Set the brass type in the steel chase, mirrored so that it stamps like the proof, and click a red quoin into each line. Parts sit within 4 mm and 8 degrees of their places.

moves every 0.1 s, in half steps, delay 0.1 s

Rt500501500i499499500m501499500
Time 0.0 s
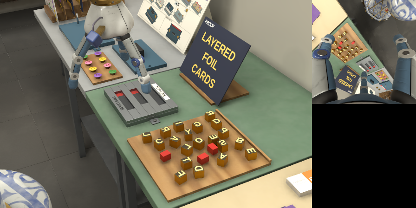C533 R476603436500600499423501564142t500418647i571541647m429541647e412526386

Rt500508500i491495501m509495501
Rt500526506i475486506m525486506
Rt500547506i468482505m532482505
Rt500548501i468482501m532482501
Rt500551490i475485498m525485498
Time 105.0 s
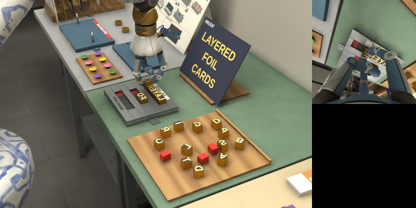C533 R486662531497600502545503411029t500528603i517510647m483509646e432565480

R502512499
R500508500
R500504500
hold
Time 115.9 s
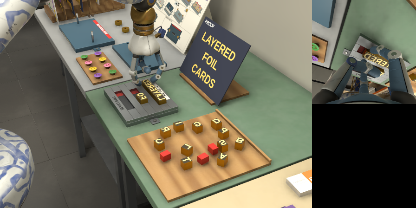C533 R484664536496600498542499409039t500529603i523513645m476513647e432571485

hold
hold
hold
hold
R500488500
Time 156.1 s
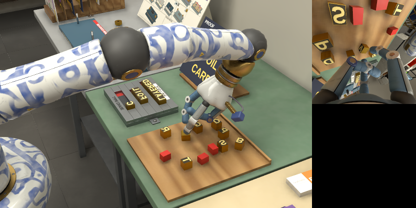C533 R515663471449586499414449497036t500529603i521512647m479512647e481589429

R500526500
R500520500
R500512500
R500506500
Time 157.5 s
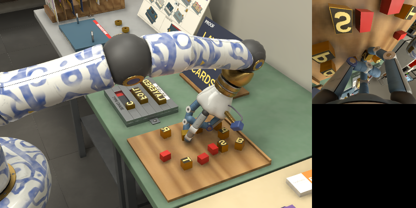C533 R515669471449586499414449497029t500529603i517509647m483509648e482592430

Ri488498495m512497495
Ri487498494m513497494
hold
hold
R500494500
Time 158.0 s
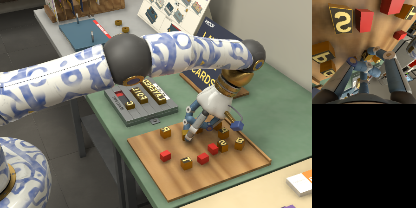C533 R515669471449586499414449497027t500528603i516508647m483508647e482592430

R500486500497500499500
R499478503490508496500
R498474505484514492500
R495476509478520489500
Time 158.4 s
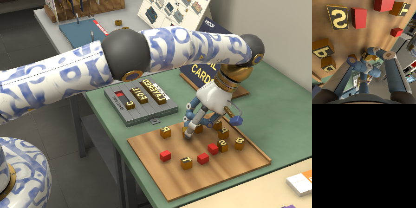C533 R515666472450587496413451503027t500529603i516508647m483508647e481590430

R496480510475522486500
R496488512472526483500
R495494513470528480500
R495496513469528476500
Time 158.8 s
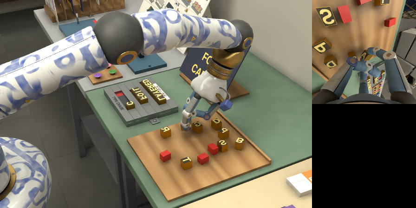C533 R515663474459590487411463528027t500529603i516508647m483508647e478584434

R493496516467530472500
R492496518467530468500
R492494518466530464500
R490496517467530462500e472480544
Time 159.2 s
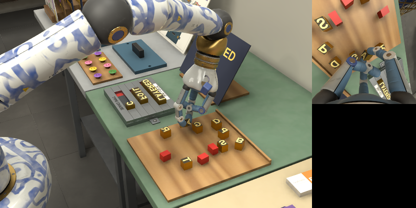C533 R514662477475593472415493553027t500528603i516508647m483508647e473577442

R490498519468528459500e468484548
R490498519467524457500e464490556
R489498522469522456500e462498561
R490500519471520456500
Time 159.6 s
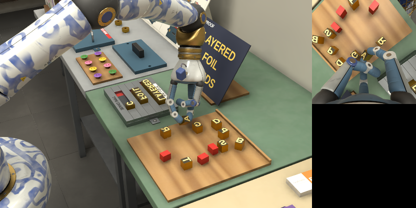C533 R512662480495588453431532566027t500529603i516508647m483508647e466573453

R491502515473516455500
R491504510474514459500
R491504506477510460500
R493504505479508463500
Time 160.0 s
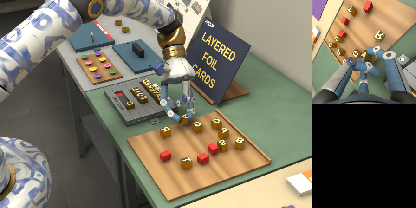C533 R511662482515575436455563563027t500528603i516508647m483508647e458575465

R493504503479506465500
R494506502483504470500
R496504502486502476500
R498502501492500486500
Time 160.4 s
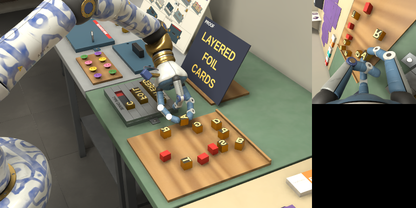C533 R510663483529561426474580555027t500529603i516508647m483508647e452579473

R498500501498500494500
hold
hold
R500504500
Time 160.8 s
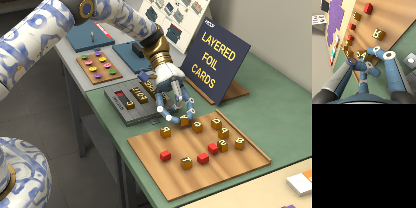C533 R510663483532557424478582553027t500528603i516508647m483508647e450581475

R500510500
R500512500
R500510500
R500506500
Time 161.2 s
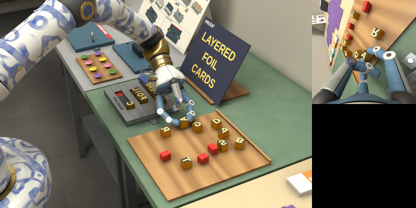C533 R510665483532557424478582553027t500529603i516508647m483508647e451582476

R500504500
hold
hold
R500500500
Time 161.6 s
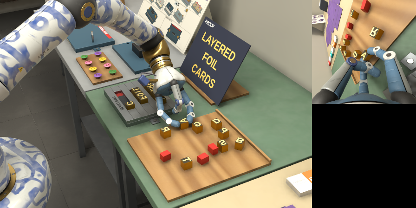C533 R510666483532557424478582553027t500529603i516508647m483508647e451583476

hold
hold
hold
Ri506503500m494503500
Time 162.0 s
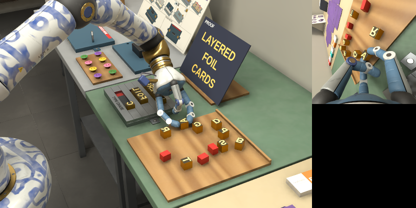C533 R510666483532557424478582553027t500528603i516508647m483507647e451583476

Ri506503499m494503499
Ri506503499m494503499
Ri505503500m495503500
Ri501502501m499502501
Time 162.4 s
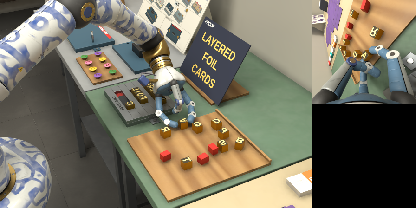C533 R510666483532557424478582553036t500529603i522511646m477511646e451583476

Rm501501501
hold
Ri499500500m502500500
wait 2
R501494497503500501500
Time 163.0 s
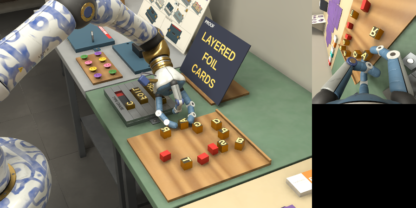C533 R510666483532557424478582553036t500529603i522513647m478512647e451583476

R501486497506500504500
R500480496516500507500
R502476495526500511500
R501476493536502515500
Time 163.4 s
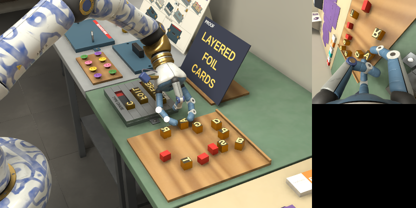C533 R510663483530565430475576560036t500528603i522513647m479512647e451578473

R505478491544502519500
R504482490549500519500
R504486490551500520500
R504492490550500523500
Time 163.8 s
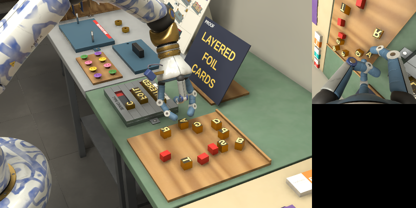C533 R511659482519587455467549581036t500529603i522513647m479512647e454563459

R504498490550500523500
R505502491545502521500
R503502492537502517500e524490427
R502502495529500512500
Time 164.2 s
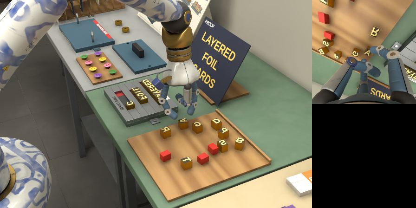C533 R511659481505599487463514592036t500528603i522513647m479512647e458555441

R500502496521500509500
R500502500
R500502500503500503500
hold
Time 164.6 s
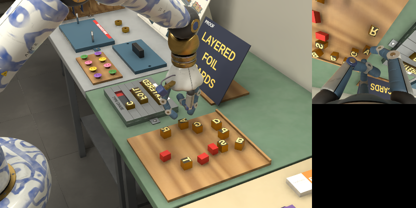C533 R511660480500600499463501593036t500529603i522513647m479512647e461554433

hold
R500508500
R502516499
R502520499500502500500
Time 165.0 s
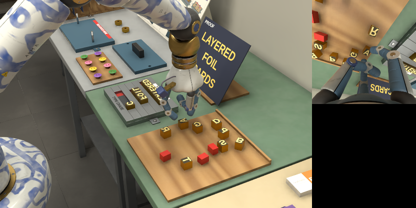C533 R511661480500600500463500593036t500528603i522513647m479512647e461555432

R500520500
R500516500
R500510500
hold
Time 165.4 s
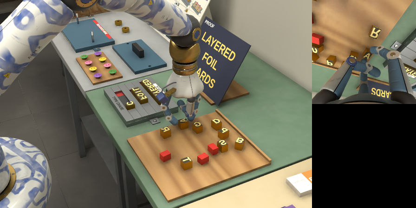C533 R511665480500600500463500593036t500529603i522513647m479512647e463556433

hold
hold
Ri493496500m506497500
hold
hold
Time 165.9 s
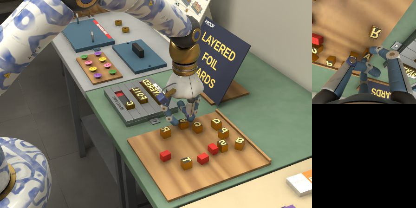C533 R511665480500600500463500593032t500529603i519511647m481511647e463557433

Ri495497500m504498500
Ri493497499m507497499
Ri491497498m509496497
Ri490497496m511496496
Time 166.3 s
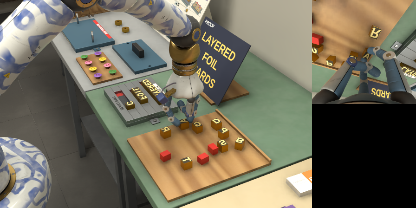C533 R511665480500600500463500593028t500528603i517508648m483509648e463557433

Ri490498495m512497495
Ri490500496m512499495
hold
hold
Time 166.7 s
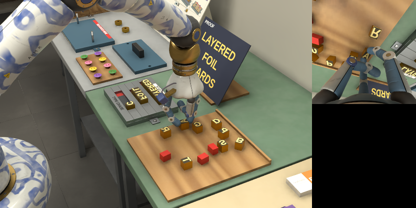C533 R511665480500600500463500593027t500529603i517508647m483508647e463557433

hold
R500484500
R500468500
R498462501
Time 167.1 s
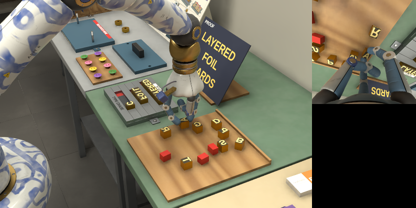C533 R512663480500600500464500593027t500528603i517508648m484508647e462556433

R496460502500504500500
R492468507500518500500
R486478512500534500500
R473490519500558500500
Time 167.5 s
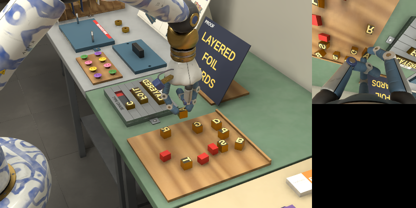C533 R510656481500600500472500596028t500529603i517508648m484508647e459552433

R465494525500576500500
R460496529500584500500
R460498529500584500500
R462500528501584502500
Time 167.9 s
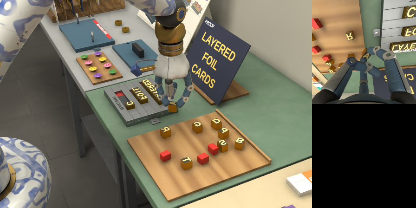C533 R503655487500600500528500596028t500529603i517508648m484508647e453549438

R462500528501586502500
R462498528500586500500
R461498531500586500500
R460500529501584502500
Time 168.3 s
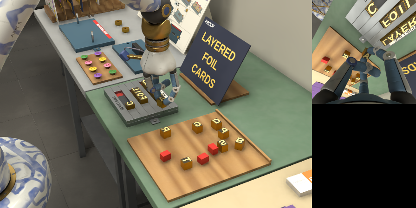C533 R495655493500600500580500560028t500528603i517508648m484508647e446547445

R462500528501584502500
R462498528500584500500
R462498528498584501500
R462500528498584501500
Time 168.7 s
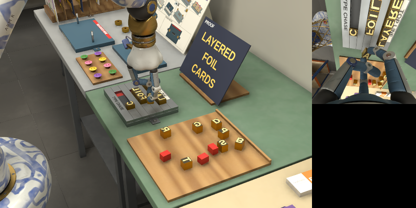C533 R486655500500600500600500501028t500529603i517508648m484508647e440545451

R462500528500586500500
R462500528500586500500
R462502528500584500500
R464508528500578500500
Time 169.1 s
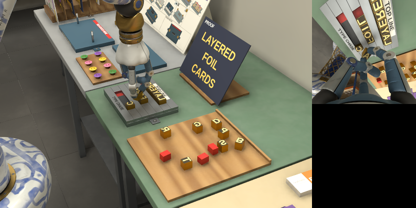C533 R478655506500600500581500441028t500528603i517508648m484508647e432545457

R467510524500570500500
R476512516500552500500
R487510510500532500500
R495506504500516500500
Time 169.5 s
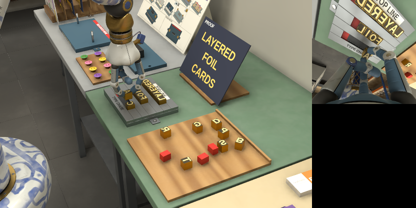C533 R472657511500600500547500412028t500529603i517508648m484508647e427546462

hold
hold
hold
R499502498500498500500
R500506496
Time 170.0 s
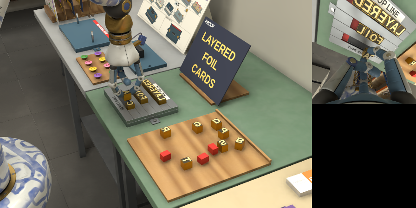C533 R471658511500600500543500410028t500529603i517508648m484508647e426547463

R502514495
R501520497e512506502
R499520498
R499516498
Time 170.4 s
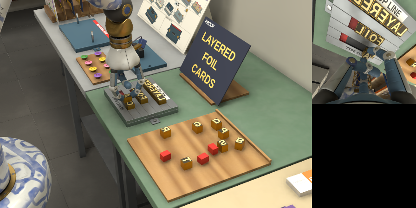C533 R472661510500600500544500410028t500529603i517508648m484508647e428547463

R500512500
R500508500
R500504500
hold
